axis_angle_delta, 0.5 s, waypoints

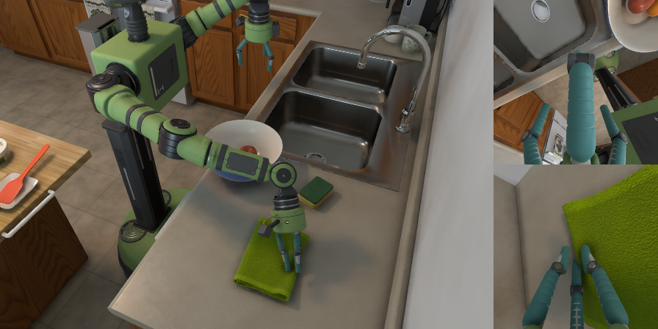R 723 -395 29, 39 -56 -74, -91 -34 -23, 22. L 401 134 238, 0 0 -100, 0 -100 0, 102. Camera 819 -899 873, -29 65 -70, 92 40 -1

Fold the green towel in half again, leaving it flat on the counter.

right position: -0.6 0.4 -0.4; rotation: 0.99 0.14 0.05 0.2; gripper: 0.6
left position: 0.1 -0.1 0.0
